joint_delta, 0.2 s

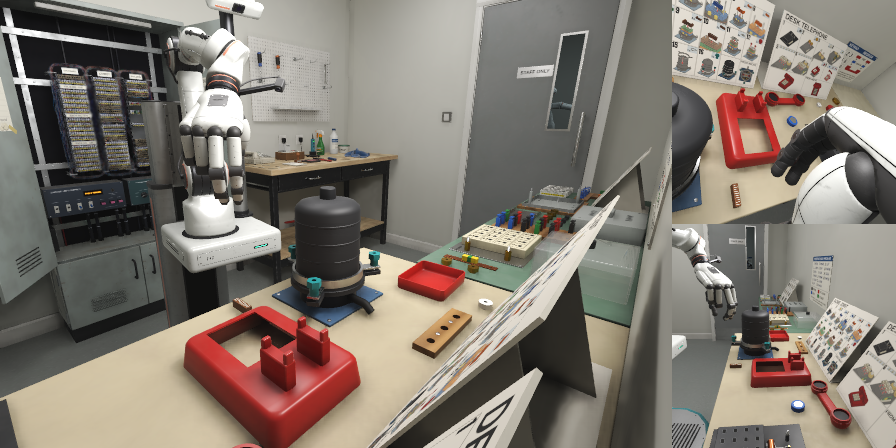R joints 7 -24 126 -36 53 24, 483 -93 230, 0 0 -100, 83 -55 0, 56, tips 22 21 177, 34 97 178, 9 99 178, -14 57 94, -30 55 85. Torso joints 465. Base. Camera 1123 -361 361, -74 61 -29, 63 77 1

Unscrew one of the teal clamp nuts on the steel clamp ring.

R440511501388568663487t500511500i500497500m500495500r500500500l500500500
